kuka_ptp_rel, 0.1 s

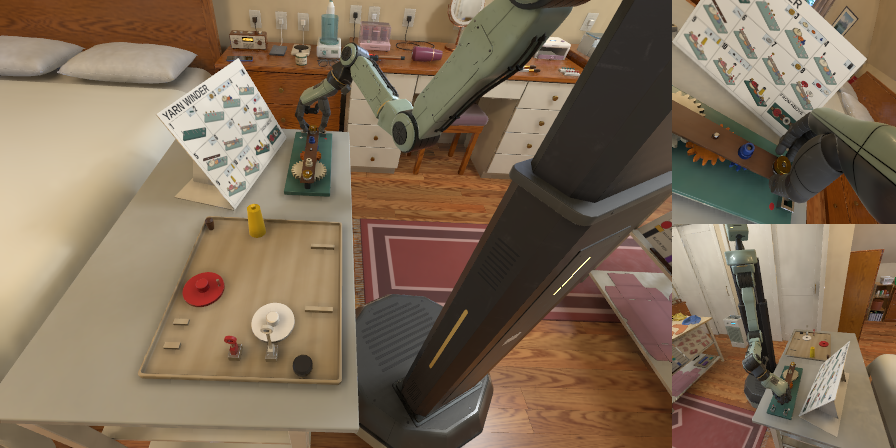R joints 0 24 84 30 -85 -53, 670 107 78, 1 -1 -100, 56 83 0, 33, tips 20 30 149, 31 82 150, 8 82 150, -13 48 80. Torso joints 633. Base. Camera -282 526 630, 62 -35 -70, -45 -89 5

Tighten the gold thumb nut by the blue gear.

PTP_REL {A1 0.33, A2 2.92, A3 -4.95, A4 2.08, A5 -3.40, A6 -8.32}
GRIP(24.7)
